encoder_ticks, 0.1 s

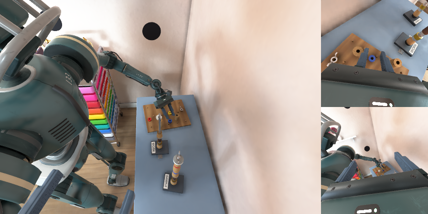R joints 35 47 23 120 -48 84 -17, 318 -230 1358, 13 99 -7, 99 -13 0, 110. L joints -5 55 -21 85 -73 37 -76, 423 335 793, 49 -57 -66, -75 -66 0, 34. Torso joints 475. Camera 427 -281 1626, -7 63 -77, 99 11 0
2449,2582,2309,3413,1501,3001,1854,110,1994,2673,1809,3020,1214,2471,1188,34,475

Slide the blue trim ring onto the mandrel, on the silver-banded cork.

2449,2582,2308,3413,1501,3000,1854,110,1997,2664,1807,3009,1214,2473,1178,34,475
